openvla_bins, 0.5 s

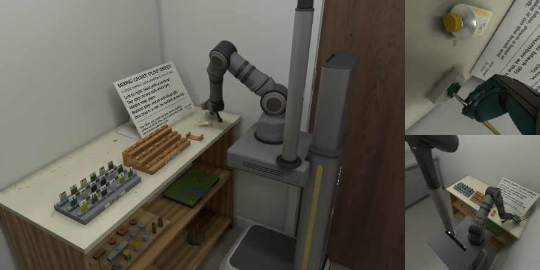R 53 -154 1749, 45 -13 89, -90 -4 44, 4, tips 12 31 104, 17 47 106, 3 49 105. Base. Camera 1535, -3 -89 -46

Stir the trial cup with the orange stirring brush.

120 128 127 128 128 128 0 128 128 128 128 128 128 128 128 128 128 128 128
